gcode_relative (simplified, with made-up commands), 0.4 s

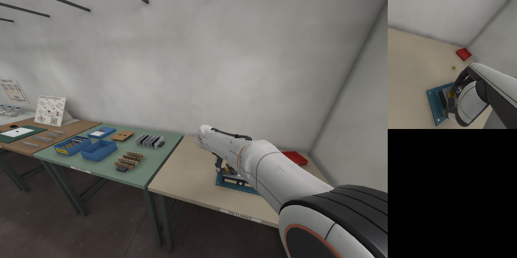R 571 76 64, 1 -4 -100, 53 -85 4, 7, tips 24 45 154, 25 86 156, 9 61 92, -14 58 82, -30 58 74. Base. Camera 31 171 576, 88 14 -45, 15 -99 0

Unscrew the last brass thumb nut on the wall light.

G91 G1 X1.3 Y0.2 Z0.0 A0.3 B-0.2 C34.9 S0.0
M100 (middle) 0.0 2.2 -2.0
M100 (ring) 0.5 1.2 -0.4
M100 (little) -0.4 0.7 -0.9
